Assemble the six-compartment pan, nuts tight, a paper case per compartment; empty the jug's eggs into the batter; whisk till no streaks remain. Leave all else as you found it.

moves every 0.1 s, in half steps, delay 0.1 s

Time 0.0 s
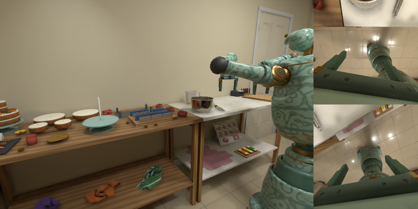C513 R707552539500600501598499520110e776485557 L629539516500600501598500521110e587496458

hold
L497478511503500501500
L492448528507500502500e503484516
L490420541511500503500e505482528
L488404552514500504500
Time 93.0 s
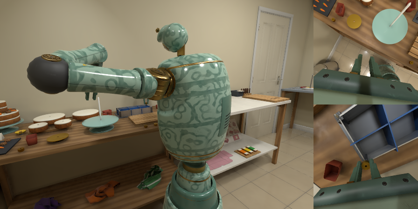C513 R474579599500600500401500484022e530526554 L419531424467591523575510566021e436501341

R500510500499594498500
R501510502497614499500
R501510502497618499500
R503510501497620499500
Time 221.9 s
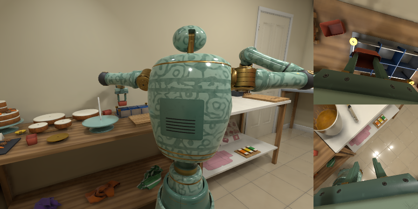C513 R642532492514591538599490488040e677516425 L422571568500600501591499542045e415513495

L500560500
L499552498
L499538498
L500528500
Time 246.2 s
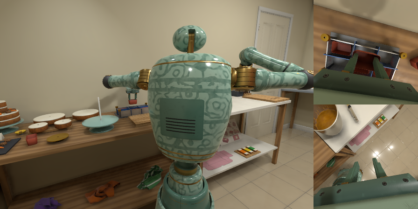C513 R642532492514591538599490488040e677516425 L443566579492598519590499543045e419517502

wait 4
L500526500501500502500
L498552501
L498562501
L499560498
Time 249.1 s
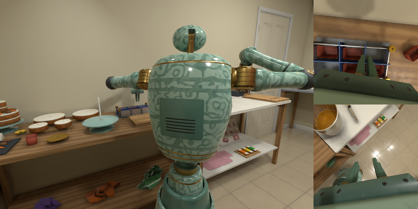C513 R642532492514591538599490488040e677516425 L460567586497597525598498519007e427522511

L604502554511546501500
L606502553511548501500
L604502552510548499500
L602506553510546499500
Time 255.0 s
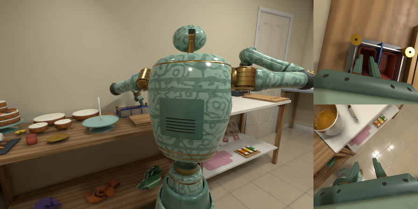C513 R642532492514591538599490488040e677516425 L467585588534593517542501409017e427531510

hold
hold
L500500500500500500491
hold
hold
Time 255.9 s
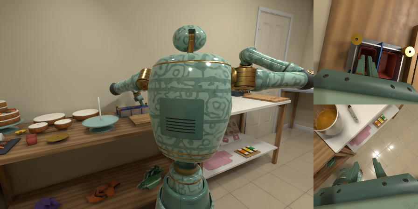C513 R642532492514591538599490488040e677516425 L466582588534593517542501409007e426529509

L483414487498494501500
L466426473495480504527
L432460449489460506500
L412488430485448507500
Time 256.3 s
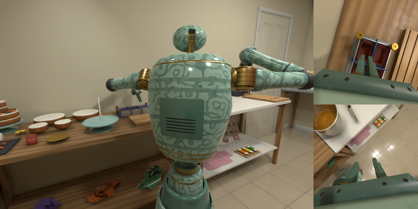C513 R642532493514591538599490488040e677516425 L457568581529594518557498418035e420519502

L405498424484446508500
L405500422484444508500
L403500423484444508500e478430427
L403500423484444508500e487440435
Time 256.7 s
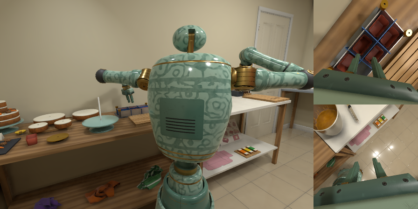C513 R642532492514591538599490488040e677516425 L436567565516597516586494449034e412503486

L405500422484444508500e493444441
L405500422484444508500e499446448
L407498421484444508500e504450454
L407500421484446509500e506456462
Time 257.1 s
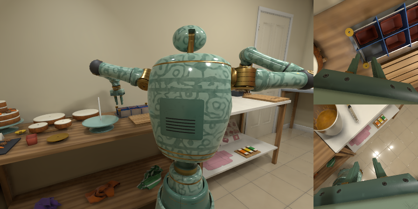C513 R642532492514591538599490488040e677516425 L415568548505599509599495490034e412491474

L405498422484444509500e508462468
L406498419484444508500
L408498421484446508500
L408498419487444511500
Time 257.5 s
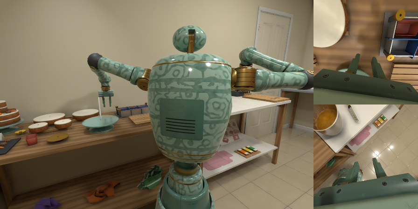C513 R642532492514591538599490488040e677516425 L394568530498600498594502533034e414484468

L413500415492442513500
L420500411497444516500
L425500407501444521500
L428500404504444524500
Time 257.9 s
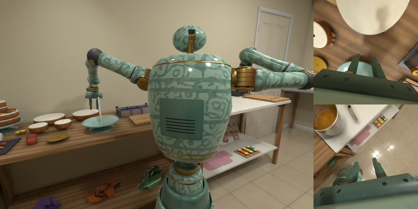C513 R642532492514591538599490488040e677516425 L374568508487599492566515574034e416477462

L431500401506444523500
L431500401508444523500e509482470
L432500402506444525500e507488477
L431500401506444525500e506490487
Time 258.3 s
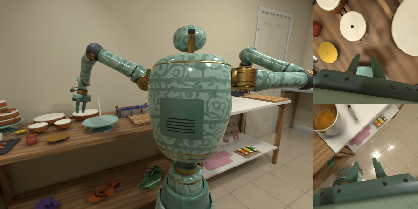C513 R642532492514591538599490488040e677516425 L361568489476596489531518593034e418473456

L433500400506444525500e503496495
L433500400506444525500e497504499
L431500401506444525500e495512504
L431500399506444525500e489520506
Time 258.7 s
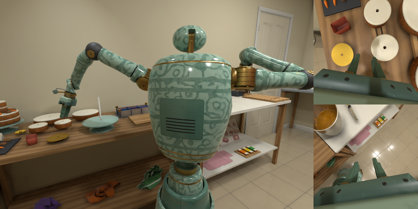C513 R642532492514591538599490488040e677516425 L346569467465592481485515598034e418474455

L433500400506444523500e484528503
L436502401508444523500e480538502
L440508408508448523500e478548499
L451522428504460518500e477558489
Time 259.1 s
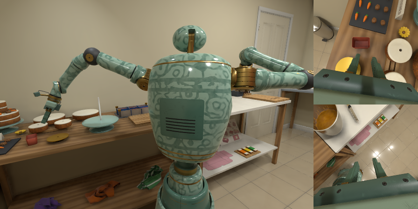C513 R642532492514591538599490488040e677516425 L331570445460587470445503583034e414482454

L469542458501480510500e479560482
L484542482499492504500e487546485
L495522497e494522494
hold
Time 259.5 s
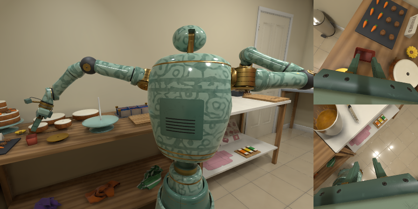C513 R641532492514591538599490488040e677516425 L327577439459585466436500577034e411492451

hold
hold
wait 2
L500502500
hold
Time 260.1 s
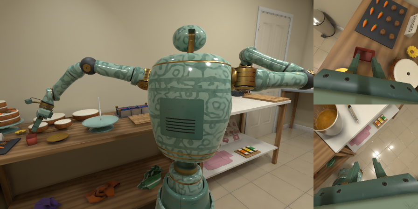C513 R642532492514591538599490488040e677516425 L327577439459585466437500577034e411492451

hold
hold
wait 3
L496520493
L489540487
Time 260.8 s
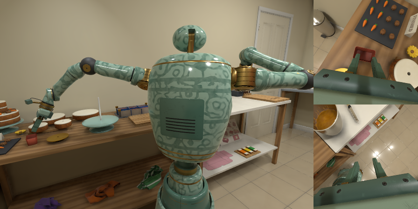C513 R642532492514591538599490488040e677516425 L327579438459585466437500577034e411494451

L485542486e492552484
L485534488e495550478
L491518490e499534484
L497506497501500502512e500514487
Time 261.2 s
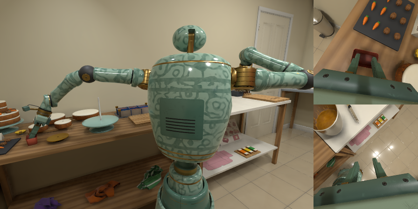C513 R641532492514591538599490488040e677516425 L324586436459585466437500577034e409504447

L500502500
L500502500500500500500
hold
hold
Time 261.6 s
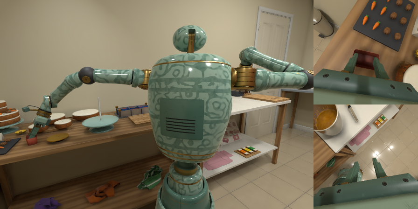C513 R642532492514591538599490488040e677516425 L324587436459585467436500577046e409505446

hold
Le502508487
Le506520466
Le507532458
L498500501e508540461
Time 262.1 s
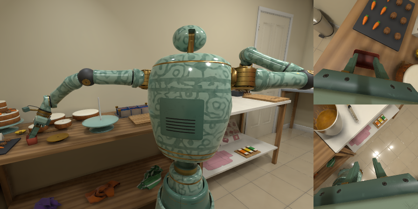C513 R642532492514591538599490488040e677516425 L324587436459585466436500577046e410508441

Le511546465
Le513548468
Le511554475
L498498501e515560480
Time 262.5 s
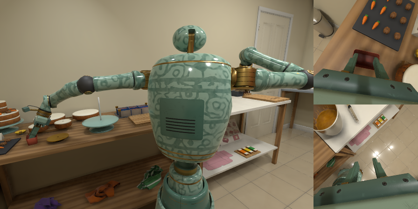C513 R642532492514591538599490488040e677516425 L324587436460585466436500577046e413519434

Le513562487
Le513562500
L500496500499502503500e516576503
L502482499e509538497
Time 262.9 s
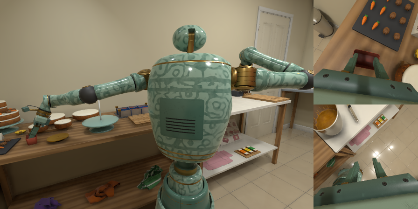C513 R642533492514592538599490488040e677517426 L324586436459585467437500577046e415532433

L499464498e500496494
L499440496
L503416503
L518408522501508497500
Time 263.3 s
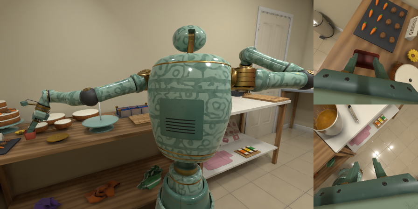C513 R641532492514591538599489488040e677516425 L324574436459585467437500578046e415528430

L535414541501518496500
L555440564500528494500
L572470584501536491500e517510469
L576486591503538489500e515556493
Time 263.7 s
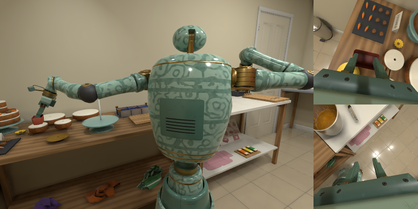C513 R642532492514591538599489488040e677516425 L336560449456587476454501589046e419526423

L576488589503538491500e511580520
L578486590503538491500e506564525
L581484591501540489500e501524515
L583486593501540489500e497496503
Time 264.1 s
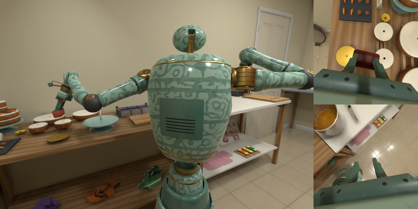C513 R642532492514591538599489488040e677516425 L352556468456589490482502598046e421538426

L583486593503540489500e492478501
L581488593503540489500
L584490594503542491500
L586494594504542492500e487486517
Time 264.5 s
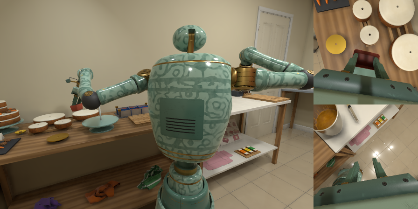C513 R642532492514591538599490488040e677516425 L370553488460592504512501599046e419533426

L586500596504542494500e485502532
L585508596504542499500e487512536
L584514594505542503500e489518542
L584516594506542504500e489522544
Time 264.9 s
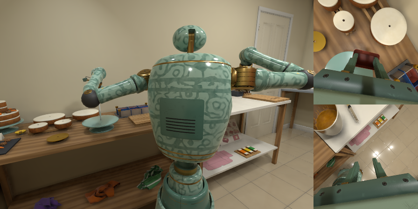C513 R642532492514591538599490488040e677516425 L388554509463591518542499591046e416534434

L583516593508540504500e490522552
L584516594506542504500e489522556
L584516594506542504500e490516564
L583514593506540504500e490508564
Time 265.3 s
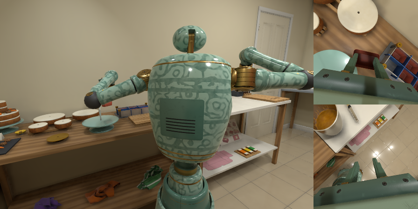C513 R642532492514591538599489488040e677516425 L406557529467589532567498574046e413538446

L585516592506542506500e492506566
L585516592508542506500e495502567
L581516587508538504500e497498566
L561526564505530503500
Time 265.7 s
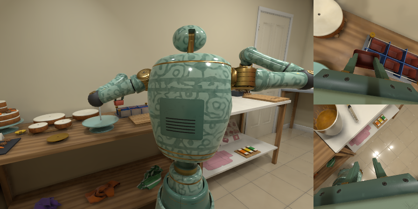C513 R642532492514591538599490488040e677516425 L424560549474585545586500551046e412538461

L538536538503520501500
L518526517
L506510504
hold
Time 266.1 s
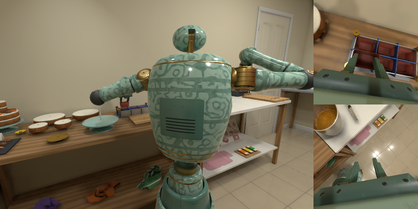C513 R642532492514591538599490488040e677516425 L429565554477585548590500543046e412537464

hold
hold
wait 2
L498524501e504516492
L494550500e508524487
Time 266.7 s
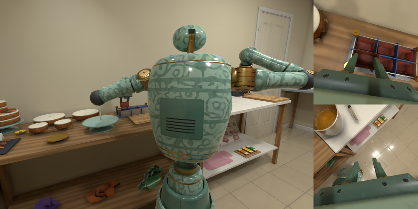C513 R642532492514591538599490488040e677516425 L429566554477585548590500543046e412539464

L496560499500502500500e508522485
L499560498e506516487
L499550498e507516489
L499538498e506514494
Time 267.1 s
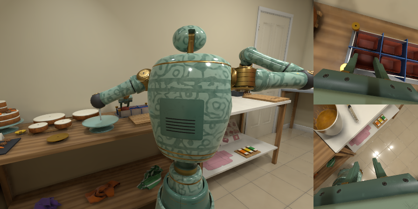C513 R642532492514591538599490488040e677516425 L428580555478585548591500542046e414543461

L502528499e505512496
L500520500
hold
hold
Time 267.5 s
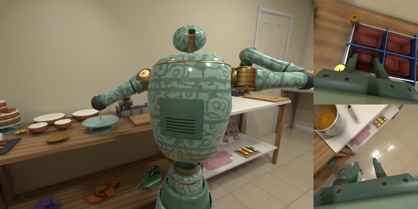C513 R642532492514591538599490488040e677516425 L429584555478584549591500542046e414545461

L499504498
hold
L499504498497500499490
hold
hold
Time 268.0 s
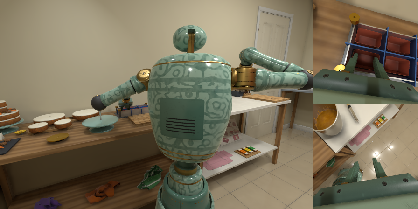C513 R642532492514591538599490488040e677516425 L429585555478585548591500542036e414544461

hold
L501494497
L504480488
L506462481
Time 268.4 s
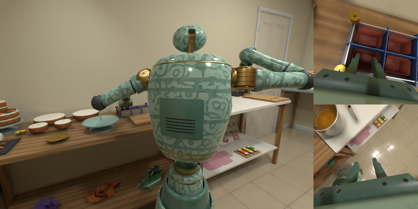C513 R642532492514591538599490488040e677516425 L429584554478585548591500542036e414544460

L506446485e495488497
L504438492e494486506
L502440499e493484511
L500450500e494484513
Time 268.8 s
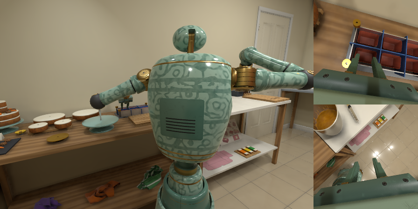C513 R642532492514591538599490488040e677516425 L430572551478585548591499542036e413541460

L500472500
L500492500
hold
hold
